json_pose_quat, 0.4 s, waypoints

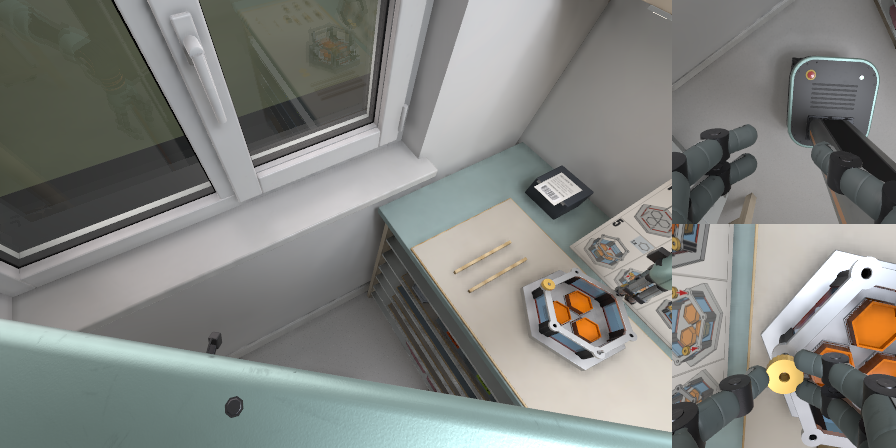R 469 -619 123, 0 0 -100, -72 69 0, 17, tips 0 -19 145, 12 15 146, -12 15 147. L 132 239 107, 0 0 -100, 0 -100 0, 38, tips 0 28 146, 12 -27 147, -12 -27 147. Base. Camera 119 9 826, 51 8 -86, 15 -99 0
{"right": {"position": [0.469, -0.619, 0.123], "rotation": [0.001, -0.392, 0.920, -0.001], "gripper": 0.017, "thumb": [0.000, -0.019, 0.145], "index": [0.012, 0.015, 0.146], "middle": [-0.012, 0.015, 0.147]}, "left": {"position": [0.132, 0.239, 0.107], "rotation": [0.001, -1.000, 0.000, 0.000], "gripper": 0.038, "thumb": [0.000, 0.028, 0.146], "index": [0.012, -0.027, 0.147], "middle": [-0.012, -0.027, 0.147]}, "base": [0.000, 0.000, 0.000]}

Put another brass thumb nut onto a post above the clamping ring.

{"right": {"position": [0.467, -0.619, 0.115], "rotation": [0.003, -0.392, 0.920, 0.001], "gripper": 0.003, "thumb": [0.000, -0.008, 0.141], "index": [0.012, 0.007, 0.143], "middle": [-0.012, 0.006, 0.143]}, "left": {"position": [0.131, 0.239, 0.107]}}
